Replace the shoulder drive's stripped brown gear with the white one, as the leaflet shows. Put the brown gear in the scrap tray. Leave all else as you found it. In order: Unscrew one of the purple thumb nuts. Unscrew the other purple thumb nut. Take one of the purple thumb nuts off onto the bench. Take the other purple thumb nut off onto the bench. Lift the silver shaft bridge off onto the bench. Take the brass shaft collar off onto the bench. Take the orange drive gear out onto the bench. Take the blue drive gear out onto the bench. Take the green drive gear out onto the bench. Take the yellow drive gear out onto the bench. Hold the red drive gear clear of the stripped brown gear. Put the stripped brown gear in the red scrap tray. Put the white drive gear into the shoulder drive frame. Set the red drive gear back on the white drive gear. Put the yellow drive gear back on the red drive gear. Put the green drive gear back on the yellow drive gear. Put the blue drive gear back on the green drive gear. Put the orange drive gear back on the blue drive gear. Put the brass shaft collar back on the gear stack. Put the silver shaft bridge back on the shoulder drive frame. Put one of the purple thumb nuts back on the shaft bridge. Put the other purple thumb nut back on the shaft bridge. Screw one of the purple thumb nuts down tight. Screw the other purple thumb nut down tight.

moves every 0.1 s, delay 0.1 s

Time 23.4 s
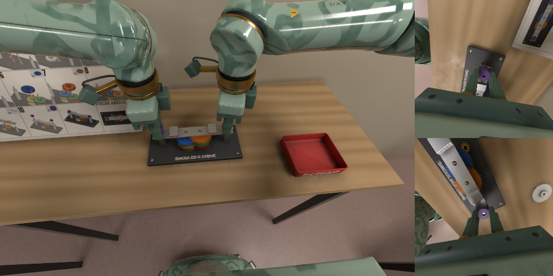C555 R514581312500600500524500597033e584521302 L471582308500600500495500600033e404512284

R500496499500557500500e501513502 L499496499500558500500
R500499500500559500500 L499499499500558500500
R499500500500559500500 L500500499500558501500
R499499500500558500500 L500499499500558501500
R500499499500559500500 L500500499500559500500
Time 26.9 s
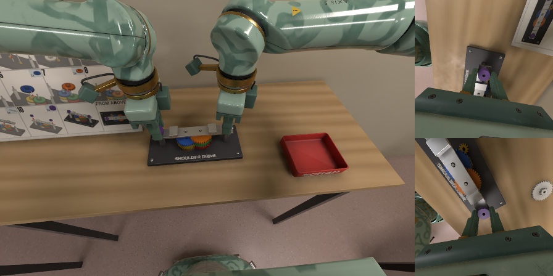C555 R514580312500600500541500591033e585522302 L471581308500600500514500599033e403515285

R500498500500559500500 L500498498501558501500
R500500500500559499500 L500500499500559500500
R499500499500559499500 L499500499500559500500
R499500499500559500500 L499500499500558500500
R500500499500558500500e500517501 L500500499500558501500
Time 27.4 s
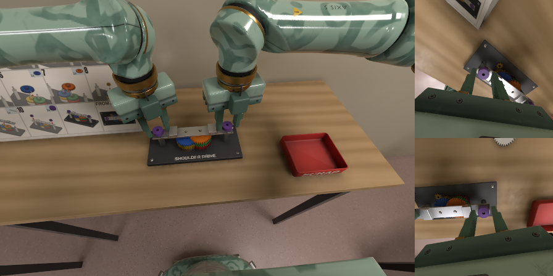C555 R514579312500600500600500502033e585528303 L471580307500600500595500531033e401527286

R500499500500558500500 L500500499500559501500
R500500500500558500500 L500500499500559500500
R500503500500559500500 L499500500500558500500
R500504500500559500500 L500500500501558500500
R500503499500558500500 L500503500500558500500e504526501
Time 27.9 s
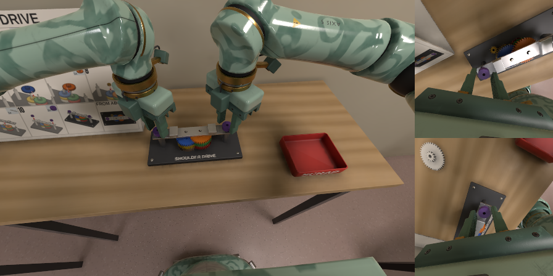C555 R514580313499600500535501406033e584537303 L471581308500600500561500421033e402538287

R500501499499554500500 L500505499500554501500
R500500500499534500500 L500503500500534501500
R500499499500507499482 L500500499500508500482
R500499499500476499500 L500499499500476500500
R499499499500453500500 L500500499500452500500
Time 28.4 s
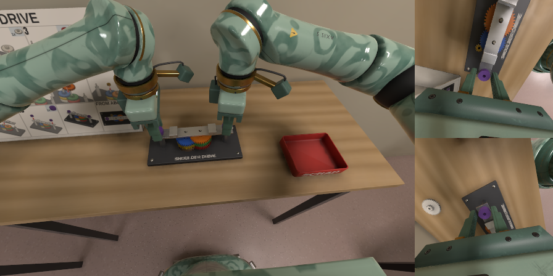C555 R514581312500600500491500400023e583540303 L470582308500600500520500402024e403543287

R500499500500443501500 L500500499500443500500
R500499500500441500500 L500500499500441500500e496481499
R500499500501441500500 L501499499500441500490
R500499500501441501500 L501499499500441500500
R500500499501442501500 L501499499500441499500
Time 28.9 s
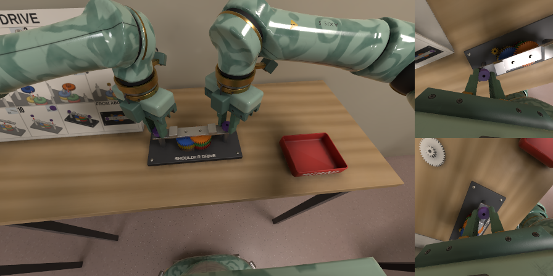C555 R514581312500600500583500445023e584531303 L471582308500600500596500471023e402531287

R500500499501442500500 L501499499501442499500
R500500499500441500500 L501499500500442500500
R500500499500441500500 L501499500500441499500
R501500499500441500500 L501499500501441499500
R501500499500441500500 L501499500500442499500
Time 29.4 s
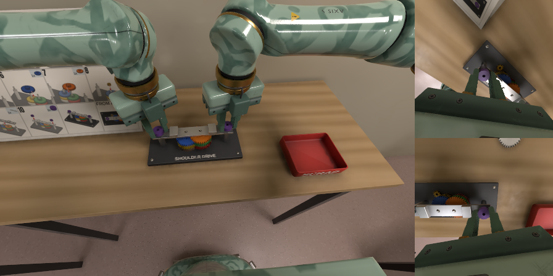C555 R514580312500600500580500560023e585524302 L471582308500600500558500581023e402520286

R501500499500442500500 L501499500500442499500
R501500500500446500500 L501499500501445500500
R501500499500467500500 L501499500501467500500
R501499499500492500510 L501499500500493500510
R501497499500523500500 L501497500500523500500
